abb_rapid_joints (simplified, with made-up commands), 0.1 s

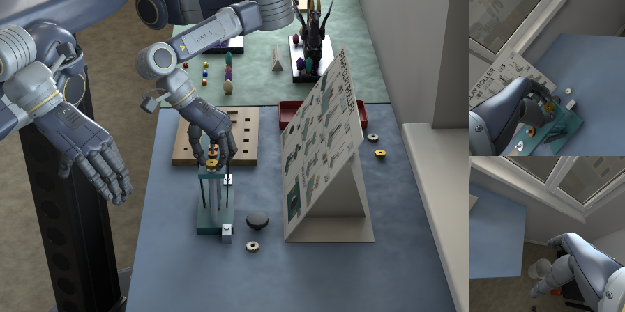R joints 93 93 -40 91 95 -103 1, 361 -473 385, 0 0 -100, 100 0 0, 96, tips 15 -12 123, 21 106 124, 4 106 125, -13 107 122, -28 104 102. L joints -10 101 -93 102 67 -102 117, 362 -98 185, 0 0 -100, -99 -12 0, 22, tips 14 -28 125, 24 -64 125, 6 -65 125, -10 -40 66, -22 -39 60. Torso joints 546. Base. Camera 1014 -1256 1100, -38 73 -56, 90 44 -3
T_ROB_R: MoveAbsJ [93.2,93.1,-40.3,90.7,94.6,-102.6,1.0], v10, fine, tool0;
T_ROB_R: g_MoveTo 96.0;
T_ROB_R: Set_thumb [14.9,-12.0,123.1];
T_ROB_R: Set_index [21.1,105.6,124.2];
T_ROB_R: Set_middle [3.9,106.3,125.3];
T_ROB_R: Set_ring [-12.5,106.7,121.6];
T_ROB_R: Set_little [-28.1,104.4,102.2];
T_ROB_L: MoveAbsJ [-10.1,100.9,-93.3,102.2,66.9,-101.9,116.7], v10, fine, tool0;
T_ROB_L: g_MoveTo 21.5;
T_ROB_L: Set_thumb [14.3,-28.0,125.0];
T_ROB_L: Set_index [23.8,-64.4,125.3];
T_ROB_L: Set_middle [6.1,-64.6,125.4];
T_ROB_L: Set_ring [-10.1,-40.1,65.9];
T_ROB_L: Set_little [-21.6,-39.1,59.6];
Set_torso [546.3];
Set_base [0.0,0.0,0.0];

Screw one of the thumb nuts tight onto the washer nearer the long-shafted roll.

T_ROB_R: MoveAbsJ [93.1,93.1,-40.3,90.9,94.6,-102.6,1.3], v10, fine, tool0;
T_ROB_L: MoveAbsJ [0.1,101.5,-92.3,109.9,63.3,-86.2,95.4], v500, fine, tool0;
T_ROB_L: g_MoveTo 4.9;
T_ROB_L: Set_thumb [16.3,-40.0,121.0];
T_ROB_L: Set_index [22.7,-61.4,124.3];
T_ROB_L: Set_middle [6.1,-60.6,123.4];
T_ROB_L: Set_ring [-10.1,-40.1,62.9];
T_ROB_L: Set_little [-20.6,-39.1,56.6];
Set_base [0.0,-0.1,0.0];
